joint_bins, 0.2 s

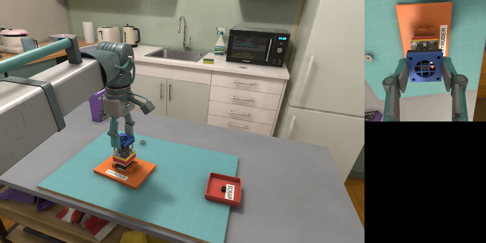R joints -2 96 109 109 0 -96 -80, 723 25 923, 0 0 -100, -99 13 0, 47. Torso joints 585. Camera 258 -292 1271, 85 26 -47, 31 -95 4

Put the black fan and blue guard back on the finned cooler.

128 127 128 128 128 129 128 109 128
